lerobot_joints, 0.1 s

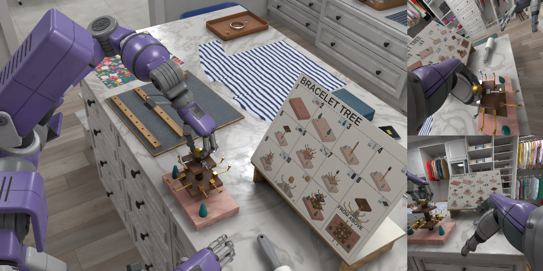R joints 19 64 9 120 -77 35 -172, 474 -220 1041, 20 74 -64, 91 11 41, 96, tips 15 -12 123, 21 106 124, 4 106 125, -13 107 122. L joints 141 46 -103 111 91 -55 28, 508 75 1088, 0 1 -100, -76 65 1, 17, tips 16 -30 124, 23 -63 125, 5 -61 125, -10 -42 56. Torso joints 428. Base. Camera 388 -826 1904, 11 76 -64, 99 -15 0
{"right_j1.pos": 18.9, "right_j2.pos": 64.2, "right_j3.pos": 9.3, "right_j4.pos": 120.2, "right_j5.pos": -77.4, "right_j6.pos": 34.7, "right_j7.pos": -172.3, "right_grip.pos": 100, "right_thumb_x.pos": 15.0, "right_thumb_y.pos": -12.1, "right_thumb_z.pos": 123.1, "right_index_x.pos": 21.1, "right_index_y.pos": 105.7, "right_index_z.pos": 124.2, "right_middle_x.pos": 4.0, "right_middle_y.pos": 106.4, "right_middle_z.pos": 125.3, "right_ring_x.pos": -12.5, "right_ring_y.pos": 106.7, "right_ring_z.pos": 121.6, "left_j1.pos": 140.6, "left_j2.pos": 46.0, "left_j3.pos": -103.1, "left_j4.pos": 111.4, "left_j5.pos": 90.9, "left_j6.pos": -55.2, "left_j7.pos": 27.9, "left_grip.pos": 18, "left_thumb_x.pos": 15.6, "left_thumb_y.pos": -29.9, "left_thumb_z.pos": 123.8, "left_index_x.pos": 23.2, "left_index_y.pos": -62.7, "left_index_z.pos": 125.1, "left_middle_x.pos": 5.2, "left_middle_y.pos": -60.8, "left_middle_z.pos": 124.9, "left_ring_x.pos": -9.9, "left_ring_y.pos": -42.4, "left_ring_z.pos": 56.3, "t1.pos": 428.1, "forward.pos": 0.0, "left.pos": 0.0, "turn_left.pos": 0.0}

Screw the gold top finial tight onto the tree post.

{"right_j1.pos": 18.9, "right_j2.pos": 64.2, "right_j3.pos": 9.3, "right_j4.pos": 120.1, "right_j5.pos": -77.4, "right_j6.pos": 34.7, "right_j7.pos": -172.3, "right_grip.pos": 100, "right_thumb_x.pos": 14.9, "right_thumb_y.pos": -12.0, "right_thumb_z.pos": 123.1, "right_index_x.pos": 21.1, "right_index_y.pos": 105.6, "right_index_z.pos": 124.3, "right_middle_x.pos": 3.9, "right_middle_y.pos": 106.3, "right_middle_z.pos": 125.3, "right_ring_x.pos": -12.6, "right_ring_y.pos": 106.7, "right_ring_z.pos": 121.6, "left_j1.pos": 133.3, "left_j2.pos": 46.1, "left_j3.pos": -96.0, "left_j4.pos": 102.4, "left_j5.pos": 108.6, "left_j6.pos": -57.2, "left_j7.pos": -9.2, "left_grip.pos": 2, "left_thumb_x.pos": 17.0, "left_thumb_y.pos": -50.5, "left_thumb_z.pos": 116.4, "left_index_x.pos": 21.5, "left_index_y.pos": -50.5, "left_index_z.pos": 121.1, "left_middle_x.pos": 5.3, "left_middle_y.pos": -51.0, "left_middle_z.pos": 120.8, "left_ring_x.pos": -9.9, "left_ring_y.pos": -42.2, "left_ring_z.pos": 56.3, "t1.pos": 428.1, "forward.pos": 0.0, "left.pos": -0.1, "turn_left.pos": 0.0}
